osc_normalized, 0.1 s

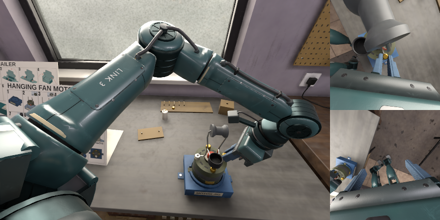R 351 -261 284, 1 0 -100, -37 -93 0, 110. L 431 37 146, 4 40 -92, 100 -9 0, 14. Base. Camera 101 48 527, 66 44 -61, 55 -83 0

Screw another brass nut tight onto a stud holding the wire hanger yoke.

[0.000, 0.000, 0.000, 0.000, 0.000, 0.000, -1.00, -0.005, 0.001, 0.000, 0.000, 0.000, -0.280, 1.00, 0.000, 0.000, 0.000]
